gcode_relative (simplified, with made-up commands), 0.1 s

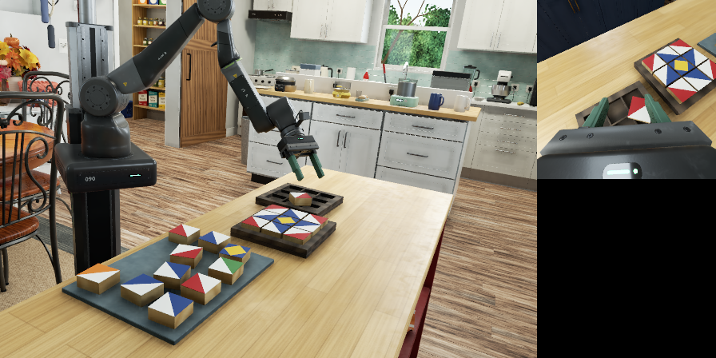R 518 458 104, 72 1 -69, 1 -100 0, 64. Base. Camera 1415 -279 422, -80 53 -28, 53 84 8

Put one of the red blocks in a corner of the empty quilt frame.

G91 G1 X0.3 Y-7.0 Z-1.3 A0.1 B0.0 C-4.6 S64.2
